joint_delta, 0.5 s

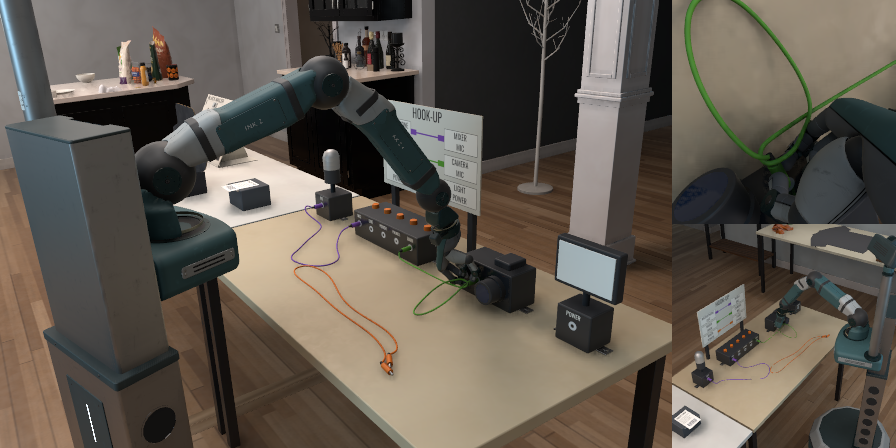R joints 25 62 82 15 -118, 627 -304 42, 27 -71 -65, 18 70 -70, 1, tips 19 36 107, 18 57 110, 7 45 63. Torso joints 695. Base. Camera -491 -945 672, 68 65 -35, 67 -74 -6

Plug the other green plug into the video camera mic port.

R499500500502501512t498493500i500508498m499498511 B500500500
